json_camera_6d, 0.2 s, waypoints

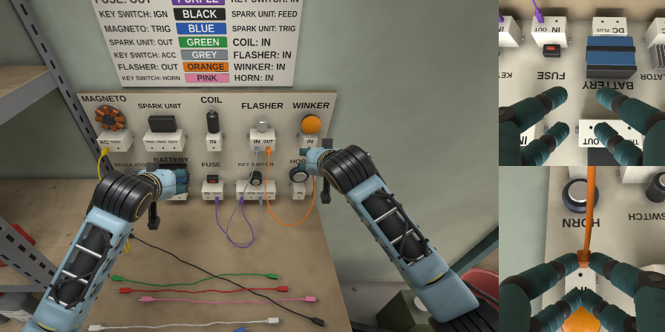R 171 -21 635, 0 -13 99, -100 0 0, 5, tips 18 -9 131, 19 13 131, -19 4 129, -19 -5 130. L -200 34 604, 0 -7 100, -100 1 0, 24, tips 19 20 131, 19 -20 131, -19 -19 131, -19 19 131. Base. Head 0 41. Camera 1500, 0 -75 -66
{"right": {"position": [0.171, -0.021, 0.635], "rotation": [0.003, 0.992, 0.125, -1.000, 0.003, -0.003], "gripper": 0.005, "thumb": [0.018, -0.009, 0.131], "index": [0.019, 0.013, 0.131], "middle": [-0.019, 0.004, 0.129], "ring": [-0.019, -0.005, 0.130]}, "left": {"position": [-0.200, 0.034, 0.604], "rotation": [0.005, 0.998, 0.068, -1.000, 0.005, 0.003], "gripper": 0.024, "thumb": [0.019, 0.020, 0.131], "index": [0.019, -0.020, 0.131], "middle": [-0.019, -0.019, 0.131], "ring": [-0.019, 0.019, 0.131]}, "base": [0.000, 0.000, 0.000], "head": [0.001, 0.714]}

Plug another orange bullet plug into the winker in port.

{"right": {"position": [0.170, -0.022, 0.634], "rotation": [0.004, 0.992, 0.124, -1.000, 0.004, -0.004], "gripper": 0.000, "thumb": [0.019, 0.008, 0.123], "index": [0.019, -0.018, 0.113], "middle": [-0.019, -0.018, 0.115], "ring": [-0.019, 0.018, 0.115]}, "left": {"position": [-0.239, 0.045, 0.606], "rotation": [0.002, 0.998, 0.056, -1.000, 0.002, 0.000], "gripper": 0.023, "thumb": [0.019, 0.020, 0.131], "index": [0.019, -0.020, 0.131], "middle": [-0.019, -0.020, 0.131], "ring": [-0.019, 0.020, 0.131]}, "base": [0.000, 0.000, 0.000], "head": [0.003, 0.713]}
